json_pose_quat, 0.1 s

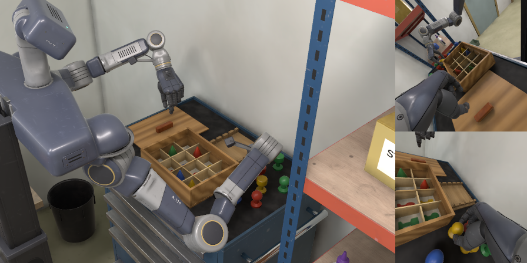R 555 -225 63, -10 18 -98, 77 64 4, 16, tips 15 24 124, 15 67 125, 7 44 71, -10 40 62, -21 40 56. L 532 153 128, 0 -3 -100, 22 97 -3, 18, tips 15 -24 124, 15 -70 125, 6 -43 74, -10 -40 66, -22 -39 59. Base. Camera -350 -1043 1090, 53 62 -58, 76 -65 0
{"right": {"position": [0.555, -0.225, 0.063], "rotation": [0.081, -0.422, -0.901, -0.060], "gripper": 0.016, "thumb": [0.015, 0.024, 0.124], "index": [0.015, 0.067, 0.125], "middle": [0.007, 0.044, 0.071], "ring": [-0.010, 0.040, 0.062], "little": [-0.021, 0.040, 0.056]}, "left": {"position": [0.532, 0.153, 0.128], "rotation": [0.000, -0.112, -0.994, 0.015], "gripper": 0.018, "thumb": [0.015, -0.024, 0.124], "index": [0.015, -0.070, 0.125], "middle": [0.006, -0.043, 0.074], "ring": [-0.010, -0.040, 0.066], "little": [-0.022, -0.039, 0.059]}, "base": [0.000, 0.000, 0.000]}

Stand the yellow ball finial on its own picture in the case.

{"right": {"position": [0.553, -0.222, 0.107], "rotation": [0.082, -0.419, -0.902, -0.060], "gripper": 0.001, "thumb": [0.016, 0.032, 0.123], "index": [0.016, 0.060, 0.124], "middle": [0.007, 0.043, 0.068], "ring": [-0.010, 0.040, 0.060], "little": [-0.021, 0.039, 0.055]}, "left": {"index": [0.015, -0.070, 0.126], "little": [-0.021, -0.039, 0.059]}}
